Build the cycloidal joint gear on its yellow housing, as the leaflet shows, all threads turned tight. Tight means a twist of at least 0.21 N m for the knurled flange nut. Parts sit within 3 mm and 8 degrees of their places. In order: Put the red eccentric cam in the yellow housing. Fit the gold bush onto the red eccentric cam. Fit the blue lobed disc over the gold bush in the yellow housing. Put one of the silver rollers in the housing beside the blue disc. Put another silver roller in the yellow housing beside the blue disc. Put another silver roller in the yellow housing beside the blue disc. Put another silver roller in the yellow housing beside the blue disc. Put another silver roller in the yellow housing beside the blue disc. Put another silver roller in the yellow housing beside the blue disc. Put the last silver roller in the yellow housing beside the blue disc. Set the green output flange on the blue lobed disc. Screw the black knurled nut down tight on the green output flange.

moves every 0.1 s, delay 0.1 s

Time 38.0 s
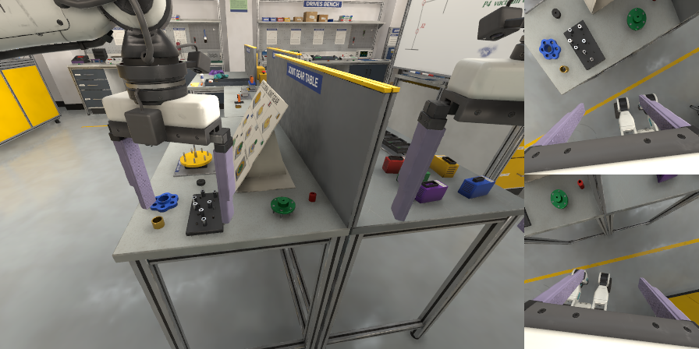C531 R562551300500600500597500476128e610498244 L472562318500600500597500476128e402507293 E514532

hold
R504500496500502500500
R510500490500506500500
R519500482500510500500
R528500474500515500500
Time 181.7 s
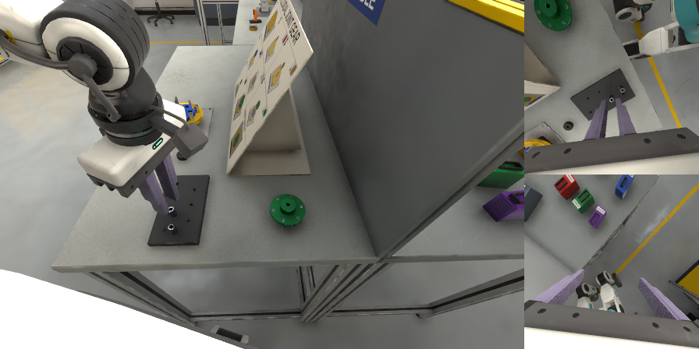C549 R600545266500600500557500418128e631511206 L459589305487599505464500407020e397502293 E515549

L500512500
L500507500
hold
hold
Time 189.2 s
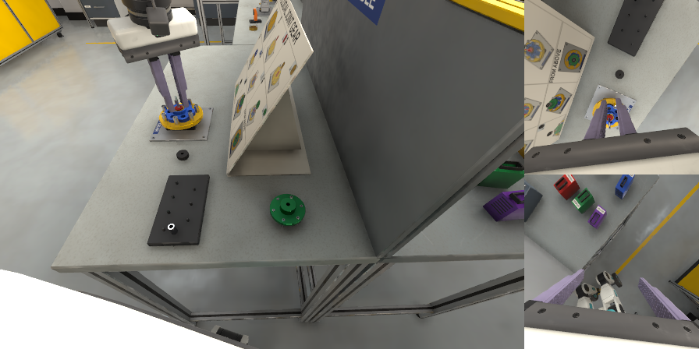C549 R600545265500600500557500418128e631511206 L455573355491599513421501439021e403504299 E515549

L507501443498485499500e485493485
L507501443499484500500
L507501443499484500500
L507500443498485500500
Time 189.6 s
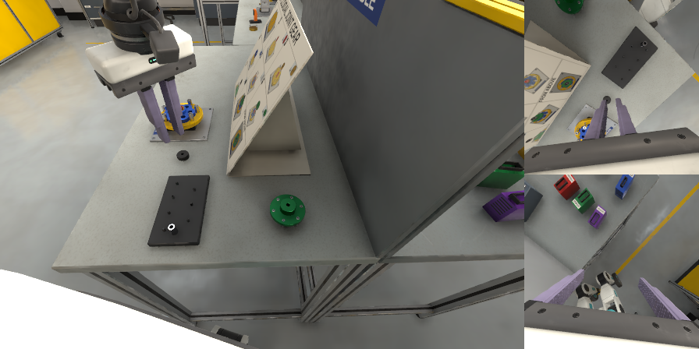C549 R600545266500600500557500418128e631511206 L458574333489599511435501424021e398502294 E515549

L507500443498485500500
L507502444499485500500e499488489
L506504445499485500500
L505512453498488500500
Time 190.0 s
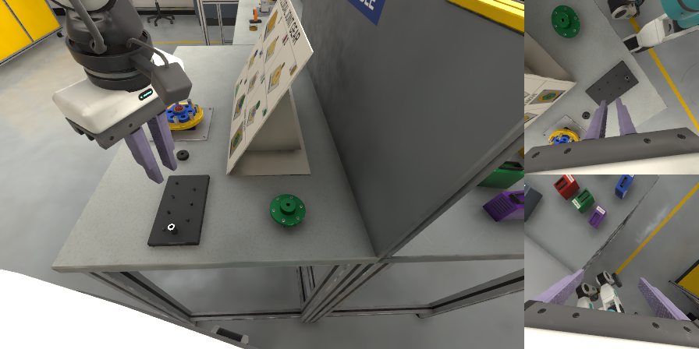C549 R600545265500600500557500418128e631511206 L461574306487599508456501410021e396497288 E515549

L505524466498491499500
L503529480498494499500
L502526491
L501518497
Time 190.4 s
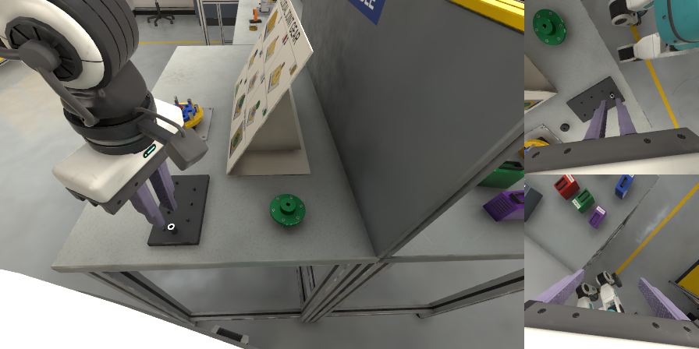C549 R600545265500600500557500418128e631511206 L462585296487599505464500407021e399497291 E515549

hold
hold
hold
hold
hold
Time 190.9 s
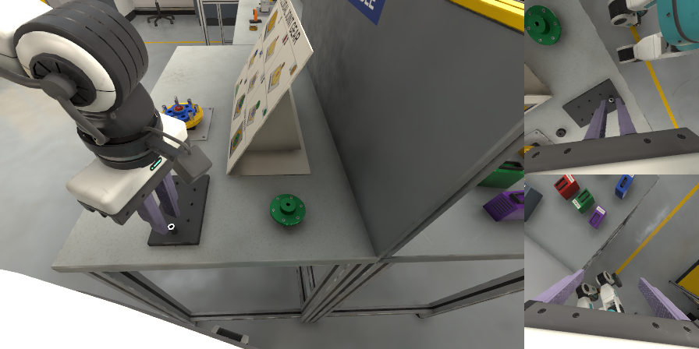C549 R600545265500600500557500418128e631511206 L462587296487599505464500407021e399498292 E515549

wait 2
L500507500
L501514501
L501515500e507500506
L500512500
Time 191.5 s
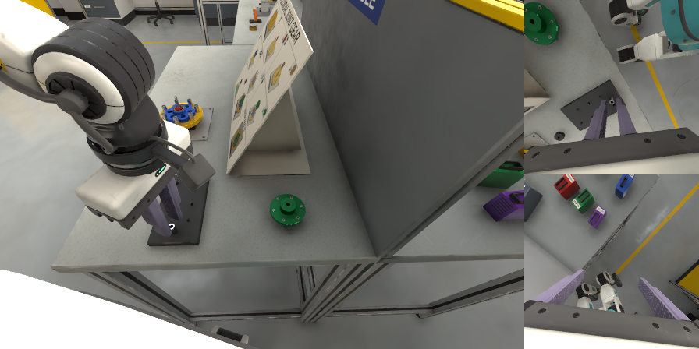C549 R600545265500600500557500418128e631511206 L462591296487599504464499407021e401498294 E515549

L500507500
hold
hold
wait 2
L500500500500500500479
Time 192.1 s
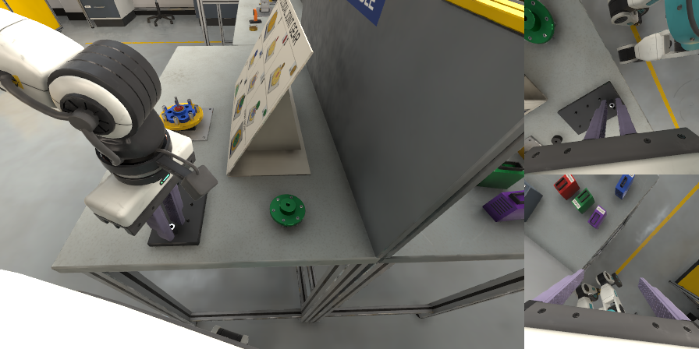C549 R600545265500600500557500418128e631511206 L462593296487599505464500407021e401499294 E515549

hold
hold
hold
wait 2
L500494500
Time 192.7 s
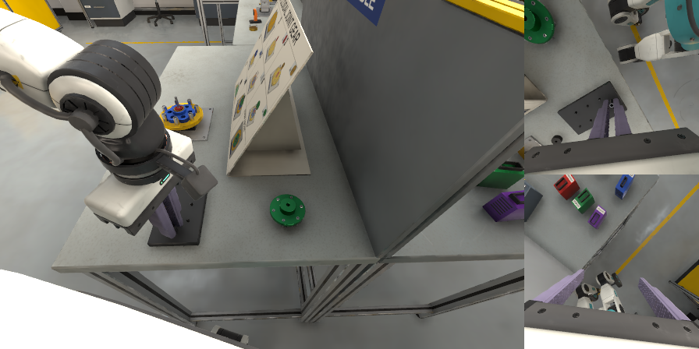C549 R600545265500600500557500418128e631511206 L462593296487599505464500407011e401499294 E515549

L500484500
L499472502
L499462504
L497460512500502501500
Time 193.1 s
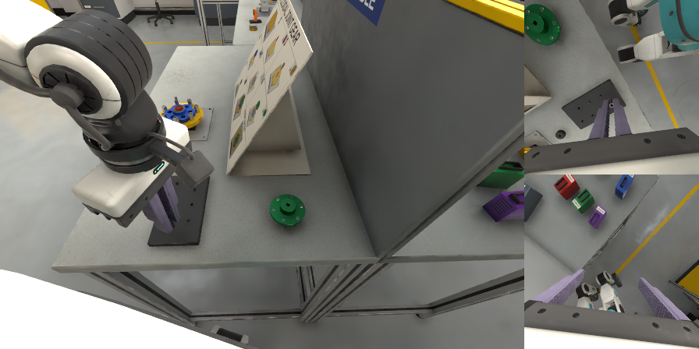C549 R600545266500600500557500418128e631511206 L462584296487599505464500407011e398497290 E515549

L494464526500505501500
L491474540500507500500
L489487551501508500500e497507502
L488497557501509501500e501507506
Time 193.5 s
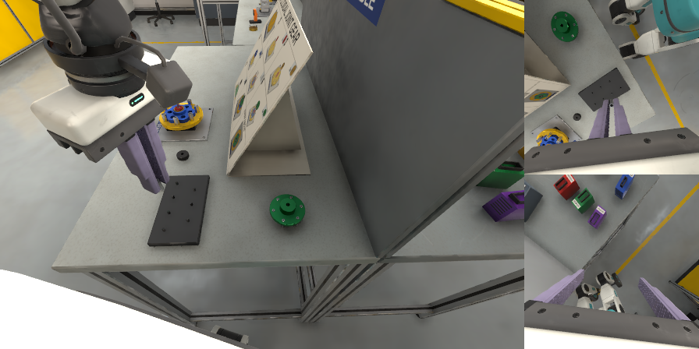C549 R600545266500600500557500418128e631511206 L459570310488599505457500410011e395499288 E515549

L487500559501509501500e504508510
L487500559501509500500e505507511
L487501559501510500500
L487501560502510501500
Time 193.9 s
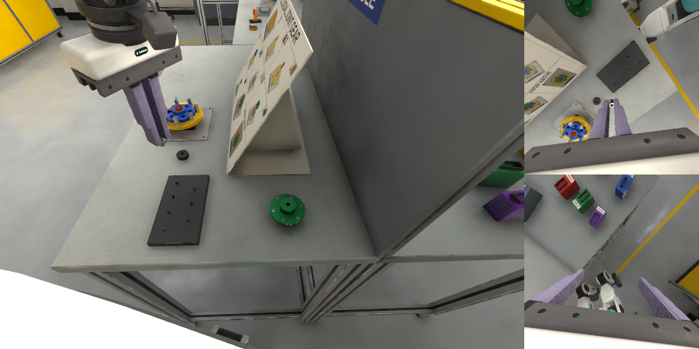C549 R600545266500600500557500418128e631511206 L454570335489599506445499416011e397502293 E515549

L487501560502509501500
L487501560502509500500
L488501560501510500500
L488501560501510500500
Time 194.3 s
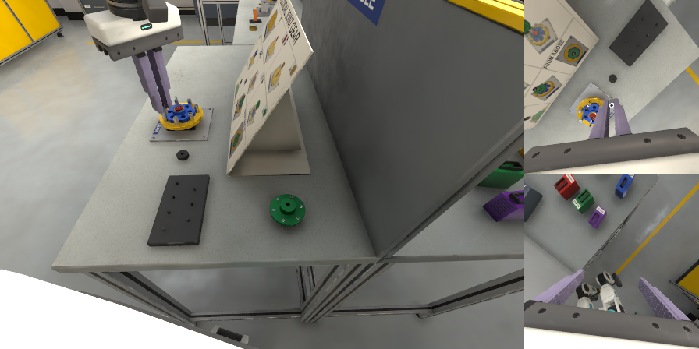C549 R600545266500600500557500418128e631511206 L448570361490599508434499425011e405505301 E515549

L488501560502510500500
L489508554502509501500
L492519544502507501500
L495526529502504501500
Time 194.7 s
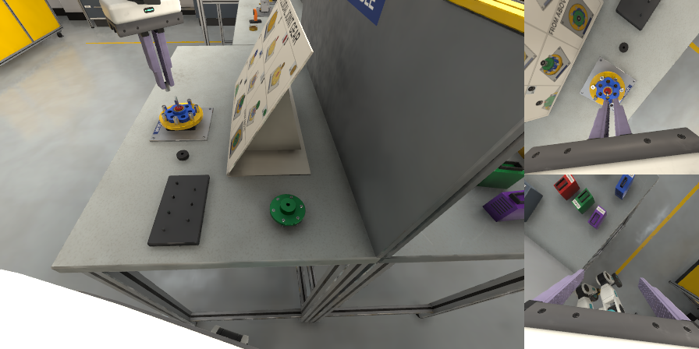C549 R600545265500600500557500418128e631511206 L443572384491599509424499435011e419512311 E515549

L498527513502502501500
L500520504
hold
hold
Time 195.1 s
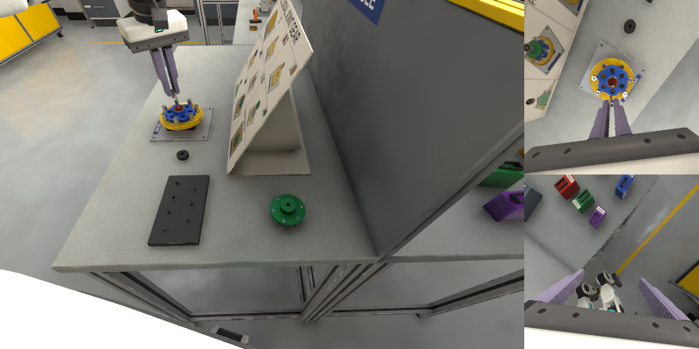C549 R600545265500600500557500418128e631511206 L442582390491599511422500437011e420515312 E515549

hold
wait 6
L500503501
L500506501
L500506500
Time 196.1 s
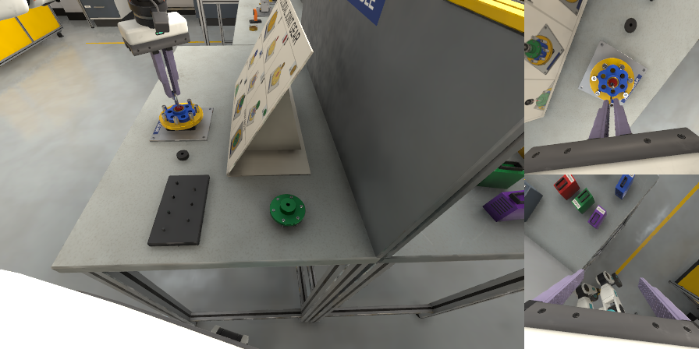C549 R600545266500600500557500418128e631511206 L442582390491599511422500437011e420516313 E515549

L500505500
Le501499500
hold
hold
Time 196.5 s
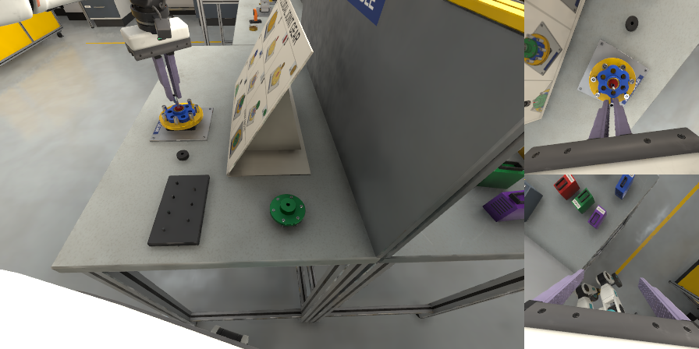C549 R600545265500600500557500418128e631511206 L442584390491599511422500437011e420516313 E515549

hold
hold
L500505500
L500509500
L500510500
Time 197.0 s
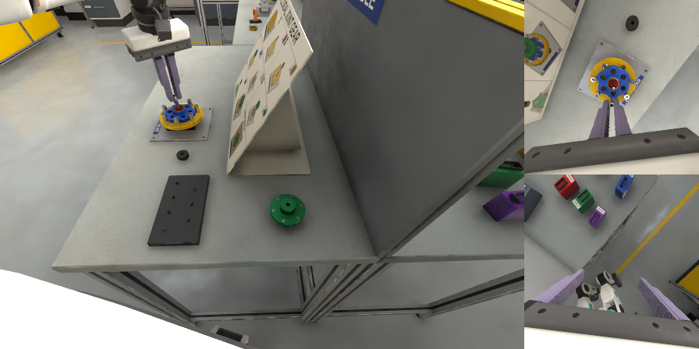C549 R600545266500600500557500418128e631511206 L442586390491599511423500437011e420517313 E515549

L500508500
hold
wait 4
L500502500500500500510
L500502500500500500509
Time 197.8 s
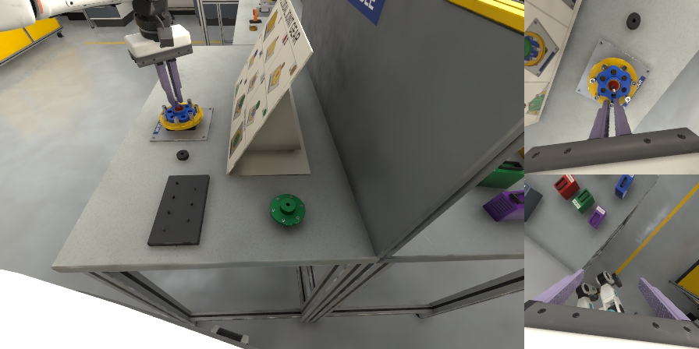C549 R600545266500600500557500418128e631511206 L442588390491599511422500437011e419517313 E515549

hold
hold
L500495500
L500484500
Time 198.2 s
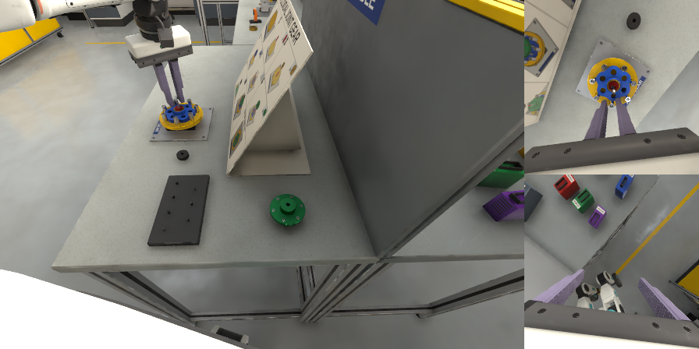C549 R600545265500600500557500418128e631511206 L442587390491599511422500437020e419517313 E515549

L504472495
L509464485
L517468471
L525480458e482477483
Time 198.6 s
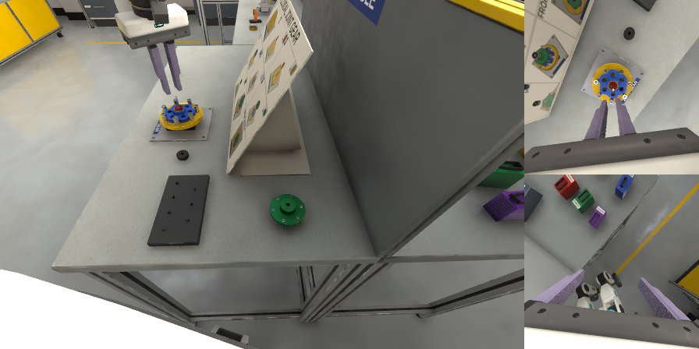C549 R600545265500600500557500418128e631511206 L446574383491599512422500437020e416510309 E515549

L529491451499500499500
L531495448
L531495448
L531495447
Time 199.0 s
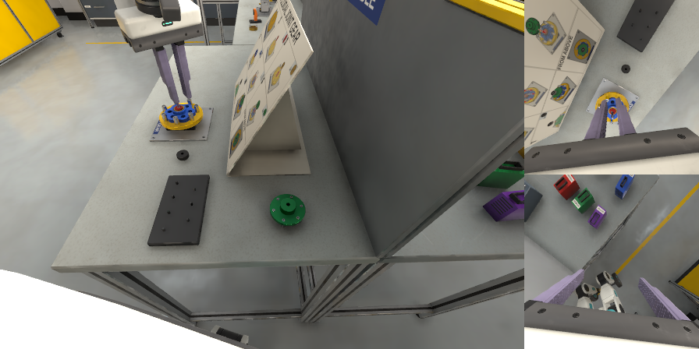C549 R600545265500600500557500418128e631511206 L459571361491599512422501437020e409503302 E515549

L532495447
L532495447
L532496447498499500500e509484494
L532496447
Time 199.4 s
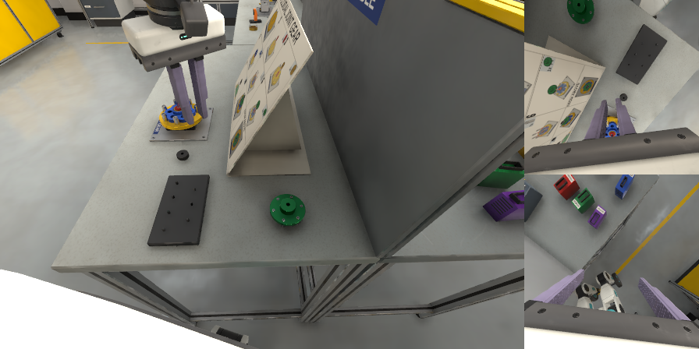C549 R600545265500600500557500418128e631511206 L472568338491599511423500437020e410497299 E515549

L533495448
L532495448
L533497448499499499500
L536499449498499498500
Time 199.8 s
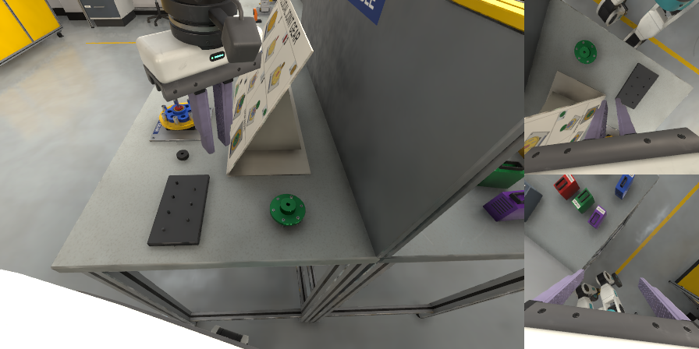C549 R600545265500600500557500418128e631511206 L486566316491599511423500436020e418490297 E515549

L541506457497497498500e536486500
L547516470495494496500e542493506
L548526488494492494500
L545534506493490493500
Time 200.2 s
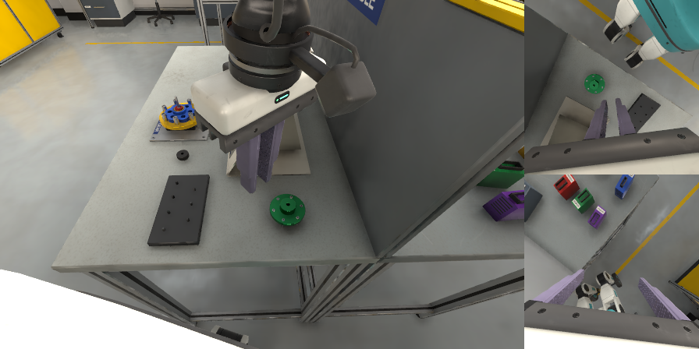C549 R600545266500600500557500418128e631511206 L502571303494600507427500431020e431486298 E515549

L533535512494491494500
L518530509
L507521503
hold
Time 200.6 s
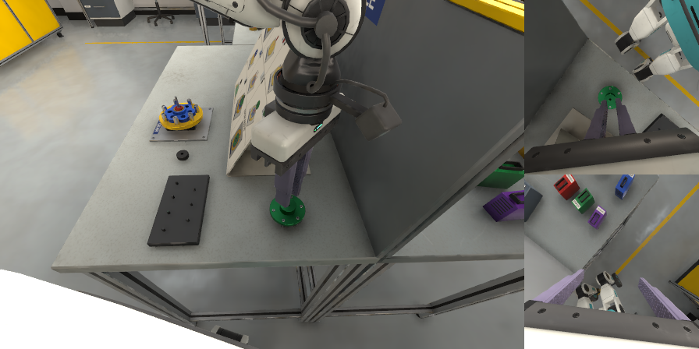C549 R600545265500600500557500418128e631511206 L514585306499600500434500425020e443494305 E515549

L501502501
hold
hold
L500500500
hold
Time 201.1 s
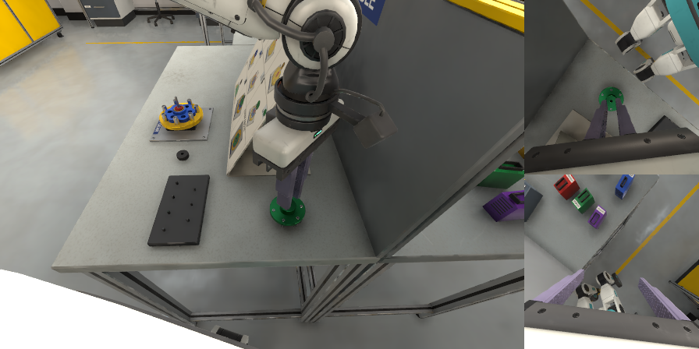C549 R600545265500600500557500418128e631511206 L514585306500600500434500425020e443494305 E515549

hold
L500500500500499500526
hold
L500500500500500500500
hold
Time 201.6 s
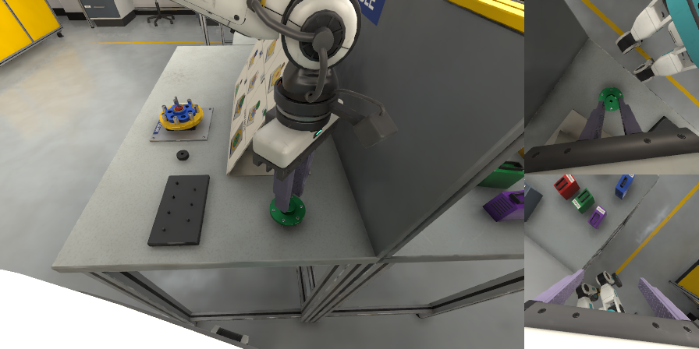C549 R600545265500600500557500418128e631511206 L514585306500600500435500424046e443494305 E515549

hold
hold
L500505500
L501512501
L501516501
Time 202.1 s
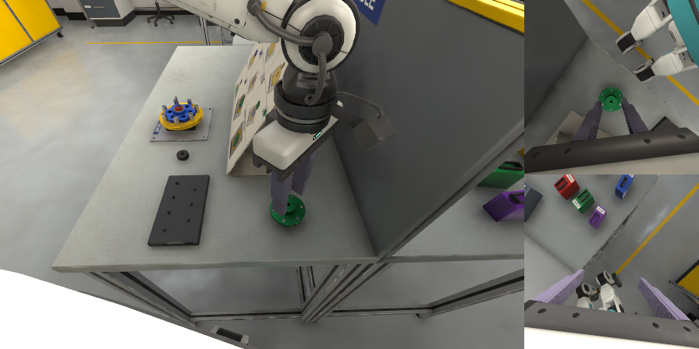C549 R600545266500600500557500418128e631511206 L514588306500600500435500424046e444495306 E515549

L500516500
L500511499
L500505500
L500501500
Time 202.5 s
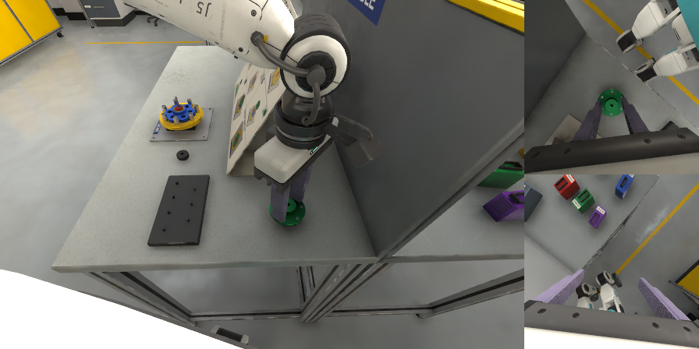C549 R600545265500600500557500418128e631511206 L514593306500600500435500424046e445496307 E515549

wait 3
L500500500500500500460
L500500500500500500460
L500500500500500500460
L500500500500500500460
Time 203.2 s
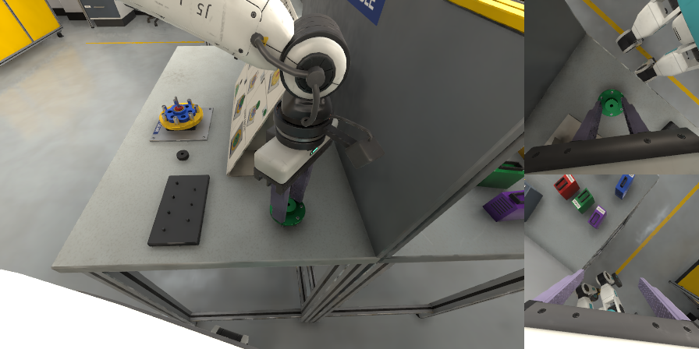C549 R600545265500600500557500418128e631511206 L514593306500600500435500424033e445496307 E515549

L500500500500500500490
L500500500500500500490
L500494500500500500490
L499483500
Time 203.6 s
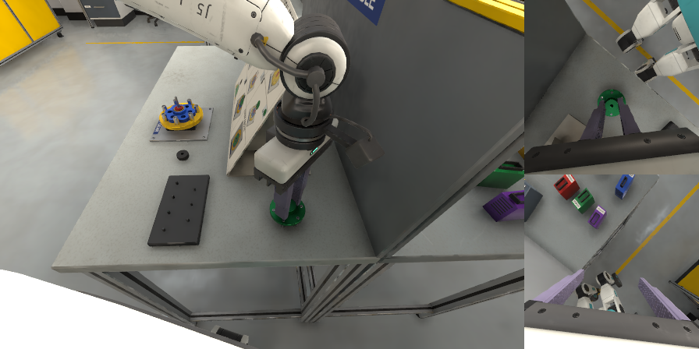C549 R600545265500600500557500418128e631511206 L514592306500600500435500424029e444496307 E515549

L492471500500502500500
L480462499500504500500
L467459500500506500500
L457462504500507500500
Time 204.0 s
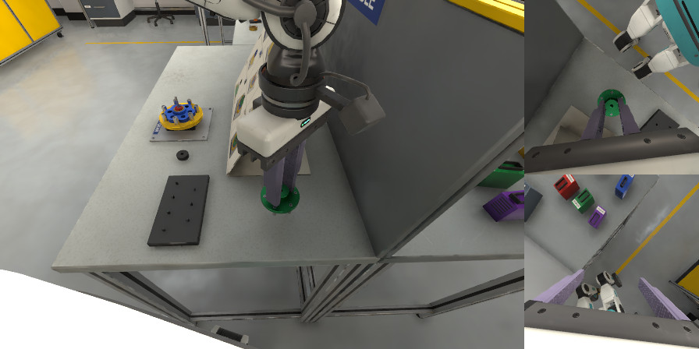C549 R600545266500600500557500418128e631511206 L506577306501600500431501428029e433491303 E515549

L453470515499507501500
L454479529499505501500
L458487541500503501500
L462493548e476512497
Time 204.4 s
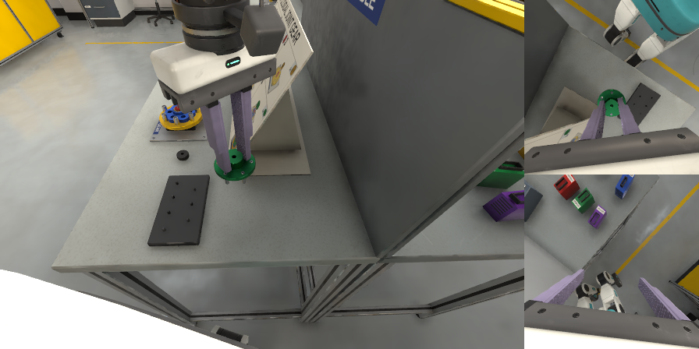C549 R600545265500600500557500418128e631511206 L487567317501600500425500434029e413495299 E515549

L465497552e484512500
L467499554e490512502
L467500554e494511504
L467499553e498510506
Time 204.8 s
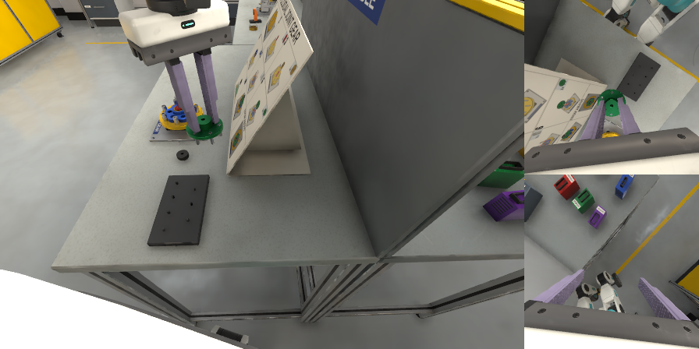C549 R600545265500600500557500418128e631511206 L474565337501600499425500434029e409499299 E515549

L466499553e502510507
L466500554e507509509
L467500554
L467499554
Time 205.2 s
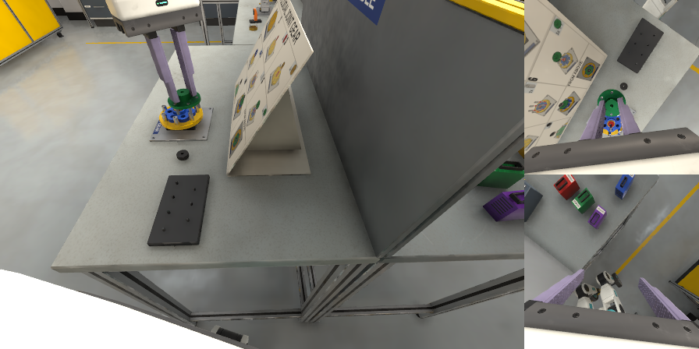C549 R600545265500600500557500418128e631511206 L458565362501600499425500434029e411504304 E515549

L470505549
L476514540
L484521526
L493524512
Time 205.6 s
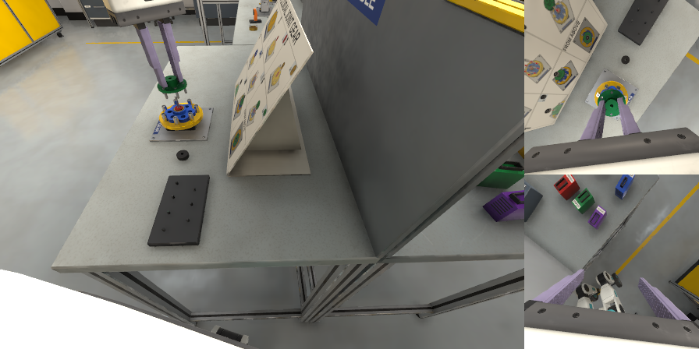C549 R600545265500600500557500418128e631511205 L447570379501600499425500434029e418510310 E515549

L498519504
L500509501
hold
L500500500
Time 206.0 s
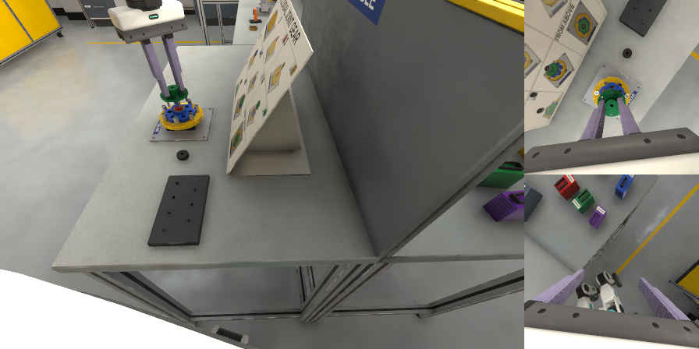C549 R600545265500600500557500418128e631511206 L447575380500600500425500434029e418512311 E515549

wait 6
L501502500500501500500
L501504500
L500505500
L500504500
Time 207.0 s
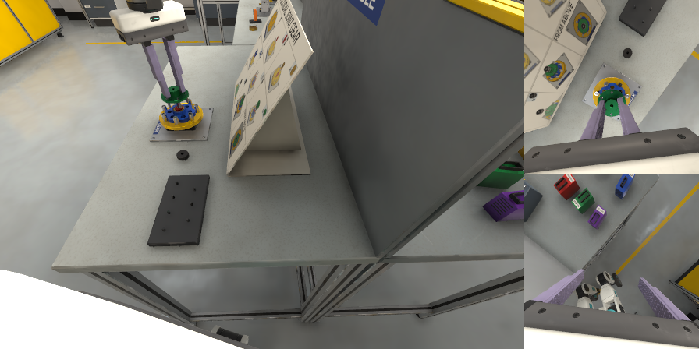C549 R600545265500600500557500418128e631511206 L447576380500600500424500435029e417513311 E515549

L500502500
hold
hold
L500502500498500502500
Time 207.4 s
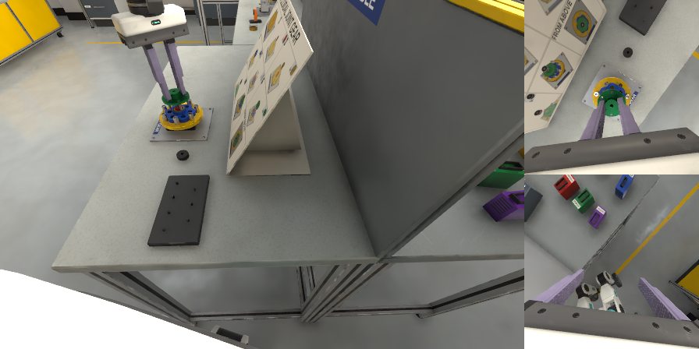C549 R600545265500600500557500418128e631511206 L447577380500600500424500435029e417513311 E515549

L501504501496500504500
L502506501
L501506500
L501504500
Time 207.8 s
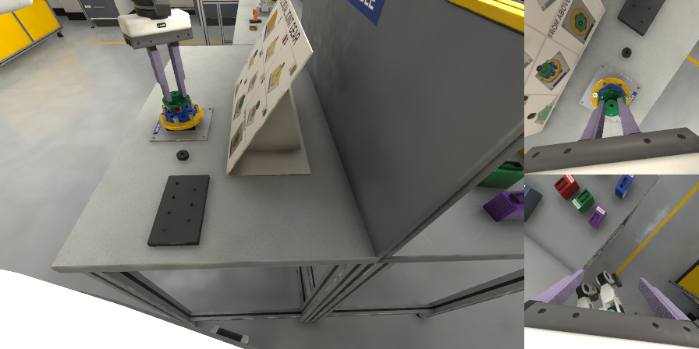C549 R600545266500600500557500418128e631511206 L447579380496600496425494435029e422514313 E515549

hold
hold
hold
hold
L500502500502500498500
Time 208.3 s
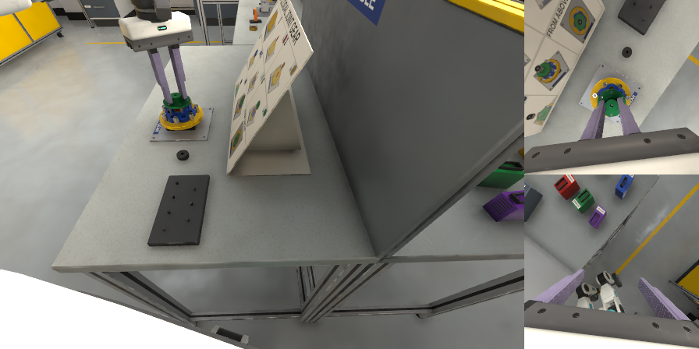C549 R600545265500600500557500418128e631511206 L447580380496600497425495435029e421515313 E515549

L500505499504500496500
L500506499
L500506499
L500506500
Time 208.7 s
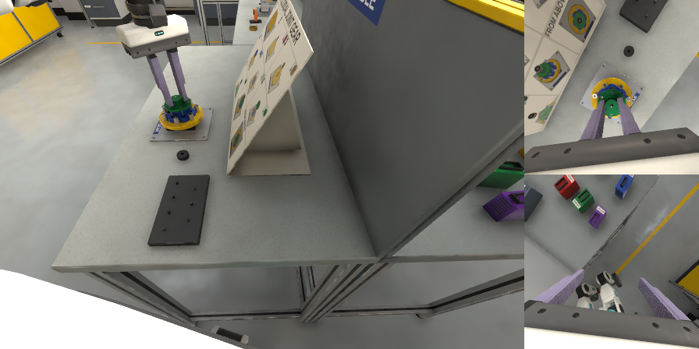C549 R600545265500600500557500418128e631511206 L447582380500600500424500434029e416515311 E515549

L500505500
hold
hold
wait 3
L500501500500500499517
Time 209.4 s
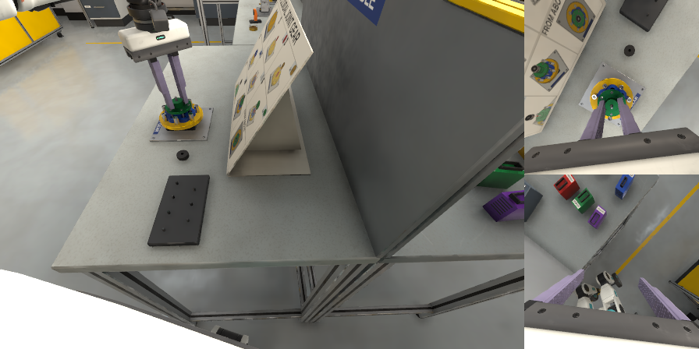C549 R600545265500600500557500418128e631511206 L447583380500600500424500435029e416516311 E515549

hold
hold
hold
hold
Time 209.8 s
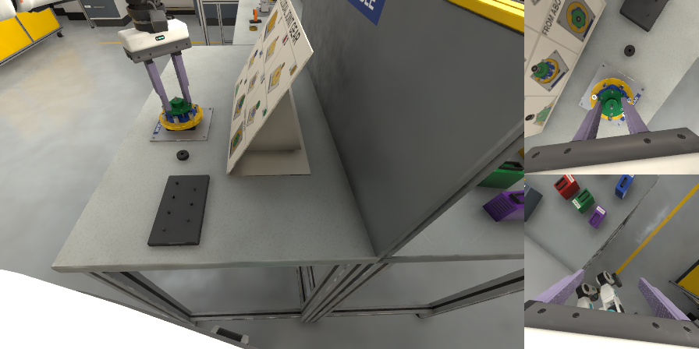C549 R600545265500600500557500418128e631511206 L447584380501600500424500435046e416516311 E515549

hold
L500494500
L500484500
L503478491500499500500
L506477475500497500500
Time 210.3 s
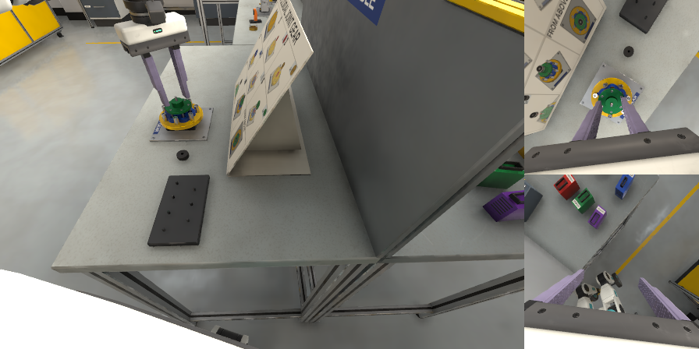C549 R600545265500600500557500418128e631511206 L447578378501600500425500434046e415513310 E515549

L508483460500495500500e473482480
L510492449500494500500
L511504446499494500500
L510514450499494500500
